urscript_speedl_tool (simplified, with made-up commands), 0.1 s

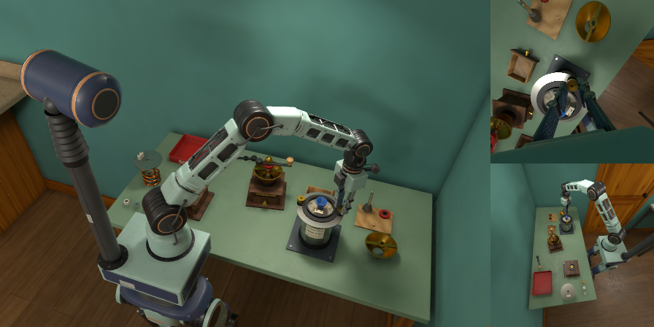R 341 1059 923, -1 100 -1, 41 0 -91, 24. Base. Camera 1274, 0 68 73, 100 -1 0

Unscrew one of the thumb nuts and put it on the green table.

speedl(in_tool([0.000, 0.000, 0.000, -0.01, 0.00, -1.89]), a=5)
rq_move(223)
set_base([0.000, 0.000, 0.00])
